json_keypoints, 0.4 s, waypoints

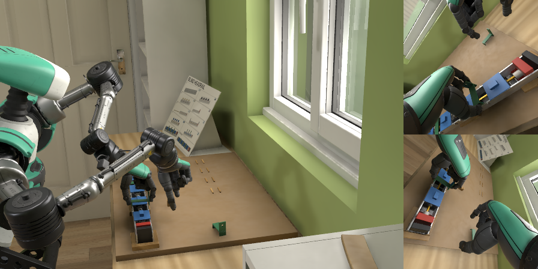R 523 -205 139, 16 -4 -99, 26 97 0, 41, tips 15 9 125, 15 85 126, 6 44 74, -10 40 66, -21 39 59. L 438 -70 88, 5 11 -99, -100 1 -5, 32, tips 16 -13 124, 16 -75 125, 6 -45 62, -11 -43 56, -22 -42 51. Base. Camera 396 -1399 686, 16 94 -30, 98 -18 -4
{"right": {"points": [504.2, -200.1, 257.4, 515.1, -234.0, 138.8, 531.0, -175.4, 139.1], "thumb": [15.1, 8.6, 124.5], "index": [14.7, 84.9, 125.6], "middle": [6.1, 43.9, 73.8], "ring": [-9.8, 40.4, 66.0], "little": [-21.4, 39.4, 59.3]}, "left": {"points": [431.7, -83.3, 206.7, 411.6, -69.7, 86.3, 463.9, -70.1, 88.9], "thumb": [15.8, -12.6, 124.3], "index": [15.6, -74.9, 125.3], "middle": [6.3, -44.8, 62.4], "ring": [-10.5, -42.5, 55.7], "little": [-22.0, -41.8, 50.8]}, "base": [0.0, 0.0, 0.000]}

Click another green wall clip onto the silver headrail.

{"right": {"points": [505.0, -199.5, 257.4, 515.9, -233.9, 138.9, 531.8, -174.5, 139.1], "thumb": [15.1, 9.0, 124.5], "index": [14.8, 85.1, 125.6], "middle": [6.1, 44.0, 73.4], "ring": [-9.9, 40.6, 65.6], "little": [-21.0, 39.4, 59.4]}, "left": {"points": [436.0, -81.1, 205.5, 420.5, -68.6, 85.7, 457.8, -69.2, 86.6], "thumb": [16.9, -34.5, 121.2], "index": [17.8, -53.7, 120.3], "middle": [6.3, -43.6, 63.4], "ring": [-10.3, -42.4, 55.8], "little": [-21.4, -41.3, 51.2]}, "base": [0.0, -0.4, 0.000]}
